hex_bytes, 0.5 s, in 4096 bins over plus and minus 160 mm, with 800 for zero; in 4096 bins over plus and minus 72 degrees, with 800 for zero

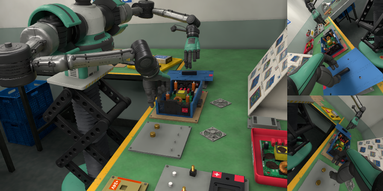R 5 372 779, 0 100 0, 36 0 93, 26, tips 15 26 124, 24 67 125, 6 68 125, -10 41 66, -22 39 59. L 200 398 1232, 2 100 2, 27 -2 96, 25, tips 15 -27 125, 24 -67 125, 6 -67 125, -10 -41 66, -21 -39 60. Base. Camera 492, -3 41 91, 100 8 0

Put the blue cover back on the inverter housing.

800800800800800800BB18008008008008008008008008008008008008008008007F17F798780A803806BC8800800800800800800800800800800800800800800800800800800
